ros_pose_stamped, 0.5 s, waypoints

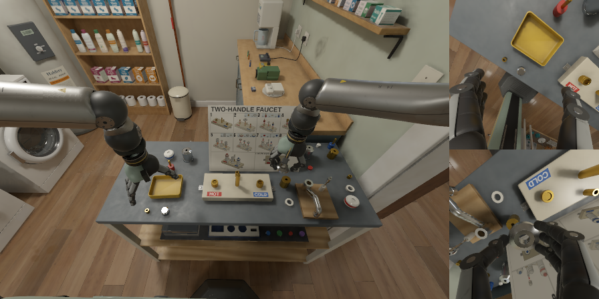R 555 -222 137, 1 1 -100, 43 90 1, 51, tips 0 -35 144, 23 25 146, 0 33 147, -23 25 146. L 438 245 166, 1 0 -100, 53 -85 1, 126, tips 0 76 145, 23 -74 147, 0 -74 147, -23 -74 147. Base. Head 1 47. Camera 135 2 683, 67 1 -74, 2 -100 0
right_pose: {position: {x: 0.5549, y: -0.2223, z: 0.1371}, orientation: {x: 0.222, y: 0.975, z: 0.006, w: 0.001}}
right_gripper: {position: 0.0508}
right_thumb: {thumb_x: 0.0000, thumb_y: -0.0350, thumb_z: 0.1444}
right_index: {index_x: 0.0230, index_y: 0.0250, index_z: 0.1457}
right_middle: {middle_x: 0.0000, middle_y: 0.0335, middle_z: 0.1471}
right_ring: {ring_x: -0.0230, ring_y: 0.0255, ring_z: 0.1459}
left_pose: {position: {x: 0.4376, y: 0.2445, z: 0.1663}, orientation: {x: 0.961, y: 0.277, z: 0.005, w: 0.003}}
left_gripper: {position: 0.1261}
left_thumb: {thumb_x: 0.0000, thumb_y: 0.0757, thumb_z: 0.1449}
left_index: {index_x: 0.0230, index_y: -0.0741, index_z: 0.1465}
left_middle: {middle_x: 0.0000, middle_y: -0.0741, middle_z: 0.1465}
left_ring: {ring_x: -0.0230, ring_y: -0.0741, ring_z: 0.1465}
base: {forward: 0.0000, left: 0.0000, turn_left: 0.000}
head: {pan: 0.018, tilt: 0.827}

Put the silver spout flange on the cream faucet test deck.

right_pose: {position: {x: 0.5568, y: -0.0436, z: 0.1501}, orientation: {x: 0.037, y: 0.999, z: 0.011, w: -0.004}}
right_gripper: {position: 0.0359}
right_thumb: {thumb_x: 0.0000, thumb_y: -0.0280, thumb_z: 0.1435}
right_index: {index_x: 0.0230, index_y: 0.0242, index_z: 0.1455}
right_middle: {middle_x: 0.0000, middle_y: 0.0230, middle_z: 0.1454}
right_ring: {ring_x: -0.0230, ring_y: 0.0240, ring_z: 0.1456}
left_pose: {position: {x: 0.4375, y: 0.2456, z: 0.1657}, orientation: {x: 0.961, y: 0.277, z: 0.005, w: 0.003}}
base: {forward: 0.0001, left: 0.0001, turn_left: 0.000}
